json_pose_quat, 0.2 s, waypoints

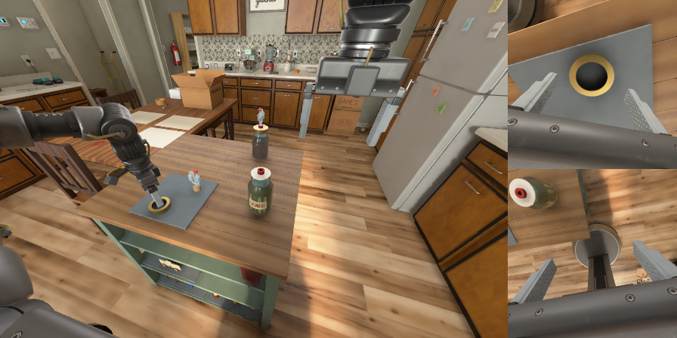R 454 -54 390, 0 0 -100, 0 -100 0, 110. L 468 488 76, 0 0 -100, 52 86 0, 96. Base. Camera 134 23 529, 77 20 -60, 25 -97 0
{"right": {"position": [0.454, -0.054, 0.390], "rotation": [0.000, 1.000, 0.000, 0.000], "gripper": 0.110}, "left": {"position": [0.468, 0.488, 0.076], "rotation": [0.001, 0.269, 0.963, -0.002], "gripper": 0.096}, "base": [0.000, 0.000, 0.000]}

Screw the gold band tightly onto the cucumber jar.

{"right": {"position": [0.454, -0.055, 0.390]}, "left": {"position": [0.468, 0.487, 0.076], "rotation": [0.000, 0.269, 0.963, 0.000]}}
